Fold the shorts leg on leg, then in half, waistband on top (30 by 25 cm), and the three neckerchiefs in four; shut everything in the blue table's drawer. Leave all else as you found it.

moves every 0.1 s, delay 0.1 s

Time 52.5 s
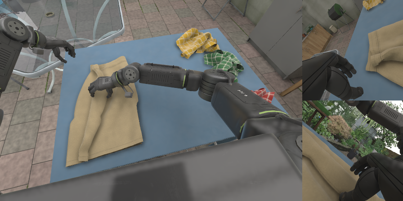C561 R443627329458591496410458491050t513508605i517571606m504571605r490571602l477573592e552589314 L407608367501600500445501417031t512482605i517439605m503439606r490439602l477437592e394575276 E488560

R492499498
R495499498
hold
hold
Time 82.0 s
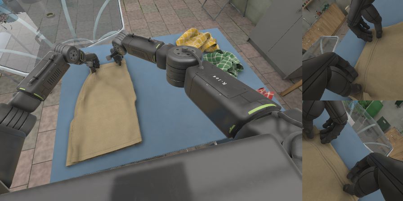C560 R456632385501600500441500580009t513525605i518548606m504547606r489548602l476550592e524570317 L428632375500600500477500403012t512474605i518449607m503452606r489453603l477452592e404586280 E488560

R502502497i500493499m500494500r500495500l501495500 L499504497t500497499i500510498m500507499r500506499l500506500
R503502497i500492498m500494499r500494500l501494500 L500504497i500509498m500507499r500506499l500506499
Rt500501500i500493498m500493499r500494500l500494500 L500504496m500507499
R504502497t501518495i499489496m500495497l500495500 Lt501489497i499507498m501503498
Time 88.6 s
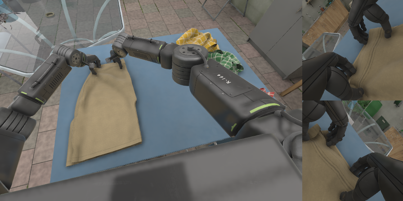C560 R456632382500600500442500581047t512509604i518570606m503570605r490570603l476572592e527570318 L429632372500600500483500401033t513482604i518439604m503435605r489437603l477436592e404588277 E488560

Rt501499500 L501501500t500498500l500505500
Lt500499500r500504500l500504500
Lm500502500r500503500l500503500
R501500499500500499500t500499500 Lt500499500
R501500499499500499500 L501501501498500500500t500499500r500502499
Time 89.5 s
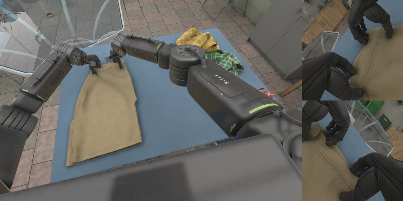C561 R456632382502600497442504581048t513509604i518570606m503570605r490570603l476572592e525570317 L429632373499600496483496401031t513485604i518441605m503440605r489445602l477443592e406587279 E488560

L501501500
hold
Lt500498500
hold
Rt500502500i500498500m500497500r500497500l500498500 Lt500494499i500501500m500501500
R502500498t500505500i500495500m500495500r500495500l500496500 L500501499t501480495i499508498m500504499
R502500497m500495500r500495500l500496500 Lt503466488i499516496m500508498
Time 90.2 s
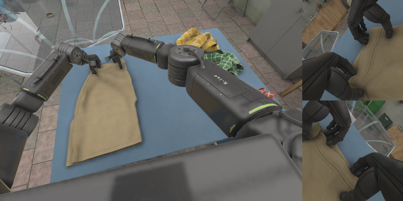C560 R456633382503600497442504581045t513510604i518568606m503567606r490567603l477569592e524570317 L429632373499600496483496401026t513481604i518443604m503442604r489445602l477443592e406586280 E488560

R503500497t500505500i500495500m500495500r500495500l500496500 L500501498t505459480i499521492m500512496r500501500l500501500
R503499497i500495500m500494500r500494500l500496500e504497502 L500501497t504471484i500518493m500511497r500504500l500504500
R503499497t500504500i500494500m500494500r500494500l500496500 Lt503479488i500519493m501509498r500505500l500505500
R503500497t500505500i500494500m500494500r500494500l500496500 L500500497t503479488i499520492m501509497r500505500l500505500
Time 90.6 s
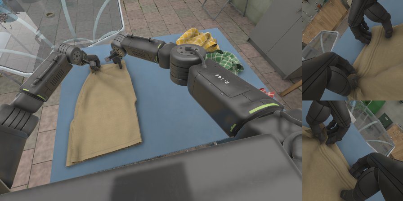C561 R456632381503600497442504581035t513514605i518563606m503561606r490560603l476564592e526569318 L429632373499600496483496401000t515459598i518448604m503449603r489448602l477447592e405587279 E488560

R503500496i500493500m500494500r500494500l500496500 L500500497501500500500t503479487i498522491m501510497r500505500l500504500
R503500496501500501500t500505500i500493500m500494500r500494499l501495500 L500501497t503478486i498523490m500511496r500504500l500504500
R503500496t500506500i499492500m500494500r500494499l501495500 L501501497t502477485i497524490m500511496r500504500l500504500
R504500497t500506500i499492499m500494499r500494500l500495500 L501501496t502476484i497525489m500511495r500503500
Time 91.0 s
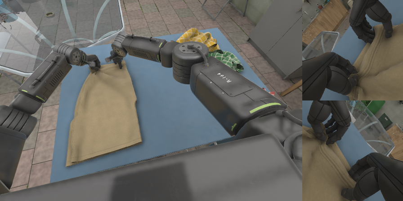C561 R457632381502600498442503581026t513517605i518557606m503554606r490553602l477559592e528569319 L429632372499600498483497401000t515459599i519448605m504452604r489453602l476452592e405587278 E488560

R503500497t500506500i500491499m500493499r500495500l500495500 Lm500511495r500503500l500503500
R503501497t500507499i500491499m500494499r500495500l500495500 L500502496t503475483i498526488r500503500
R503501497t499507499i500492499m500494499r500494500l500494500 L499502497500500500500m501511495
R504501496t499507499i500492499m500494499r500495500l500494500 L499502497i498527487m502511495l501501500
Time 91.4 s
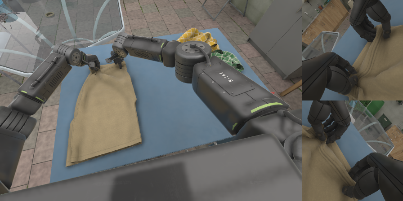C561 R457632380502600498442503581015t513521605i518550606m503548605r490547603l477552592e530569319 L429632372499600498483498401000t515459599i519448606m502453604r489456603l476455592e404587278 E488560

Ri500492499m500495500r500494500l500494500 L500502497t503474482r500502499
R504501497t500506500i500492499m500495500r500494499l500494500 L500502496500500500500m501511495l500501500
R504501497t499506500i499497499m501494500r500494499l500494500
R504501497501500500500t499507500i499498499m501493499l500494500 L499502496i497528487l500501500
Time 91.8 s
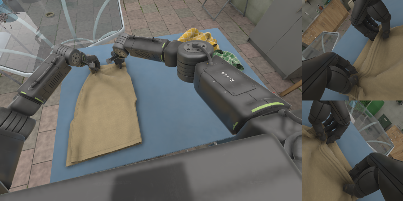C561 R458632379501600498442503581008t514524605i518545606m503544607r489541603l476544592e531569320 L429632371500600498483498401000t516459599i519448606m502454604r489458602l477456592e403588277 E488560

R504501497t499505499i499496499m500497499 Lt503474482m502511495l500501500
R504502497t501522492i499485494m500492495 L499502497r500501500
Rt503537482i497477489m501487493 L499502497t503473481i497529486m501511494l500501500
Rt505544472i494472484m502485491 Lm500512494r500501500
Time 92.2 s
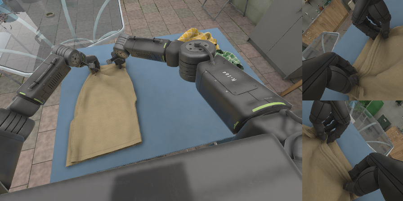C561 R458632379501600499442502581002t515528605i522542606m502542606r489540603l477540592e533569320 L429632371500600499483499401000t516459600i519448606m504454605r489458602l477457592e403588277 E488560

Ri492474485
Rt505542472i494472484m502484491 Lr500501500
hold
Rm502484491 Li496530486
R503499499t505542472 L500500498500500500500
R504495498501500500500 L500496497501500501500l500501500e496497499
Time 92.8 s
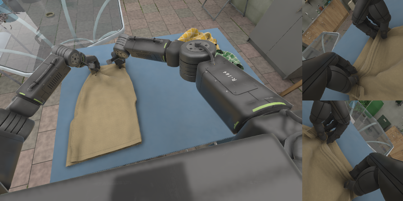C560 R458632378501600499442502581001t514529604i519544606m502542607r489540603l477540592e533569320 L429632371500600499483499401000t517459600i519448607m504455605r489459602l477458592e403588277 E488560

R504490498502500501500 L500491497502499501500t502472480m500512493r501501500
R504484497503500501500 L500485496503499501500i496530485
R504480497504500501500 L500480496504500501500
R503477496504501501500 L501477495504500501500t503471480i496531485m503509495r500501500l500501500
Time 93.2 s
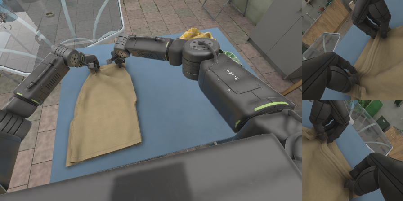C561 R458629378500600501442500581001t514530604i519544606m503542607r489539602l477540592e536566321 L429629369500600501484501401000t516458600i519448607m502459603r490460602l477458592e401586275 E488560

R503477496504501502500 L501476495504500501500
R503477496504500502500e511487504 L501476495504500501500t503471479r500501500
R503478496504500502500 L500478496504500501500i496533485r500501500l500501500
R504481497504500501500 L501481497504500501500i496534484
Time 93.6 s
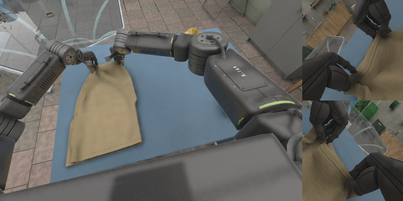C561 R459622377498600505442495581001t514530604i519544606m503542607r489539602l477540592e540563323 L430622368499600506483505402000t517457601i519447607m502460603r490461602l476459592e398585273 E488560

R503485498 L500486497
L500491498t503470478m502508496
hold
hold
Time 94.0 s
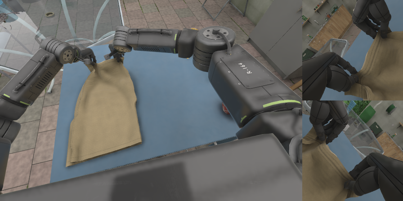C561 R459618376498600508442492581001t514530604i519544606m503542607r489539602l477540592e542561323 L430618368498600508483508402000t516458601i519447608m503460604r490461602l476460592e397584273 E488560

R502498499 Li496535483m501509494
hold
hold
R502494497502500501500 L500494497502500501500
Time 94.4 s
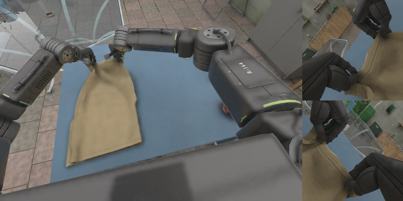C561 R459618376498600508442492581001t514530604i519544606m503542607r489539602l477540592e542561323 L430618368498600508483508402000t517458601i519447608m503461603r490461602l476460592e397584273 E488560

R503489495503500501500 L501489494503500502500
R504483491505500502500 L503483490505499502500
R505480489506500502500 L504480487506499502500
R507478486507500502500 L504478485507500502500
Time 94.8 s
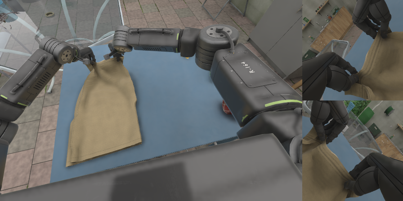C561 R459614374496599512442488581001t514530604i519544606m503542607r489539602l477540592e545560324 L430615366497599512483511402000t517458601i519447608m503461603r490461602l476460592e395584270 E488560

R507477484508500502500 L505478483508500503500
R507477482508500502500 L505478481508500503500
R507478481509500503500 L506478479509500503500
R508479479509500503500e515492501 L506479478509500503500
